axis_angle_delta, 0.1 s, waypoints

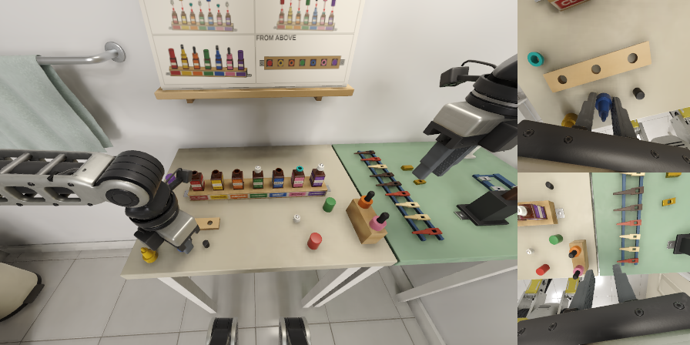R 349 -319 172, 1 0 -100, 21 -98 0, 30. L 280 169 14, 0 0 -100, -46 -89 0, 24. Base. Head 0 45. Camera 121 0 394, 71 0 -71, 0 -100 0

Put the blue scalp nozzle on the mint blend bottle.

left position: 1.0 -3.0 3.9; rotation: 0.06 0.21 0.98 18.1; gripper: 0.0
head: -0.6 -0.1
